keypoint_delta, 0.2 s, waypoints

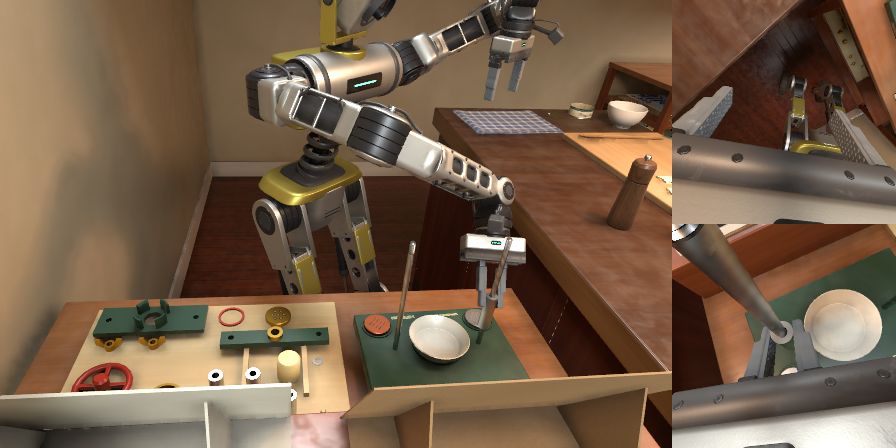R 316 564 644, -5 74 -67, -100 0 8, 20. L 406 292 1079, 0 100 0, -69 0 -72, 110. Base. Camera 703, 3 54 84, 100 -5 0

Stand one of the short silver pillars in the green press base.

R500535500494500501506500499 L500500500 B500500500
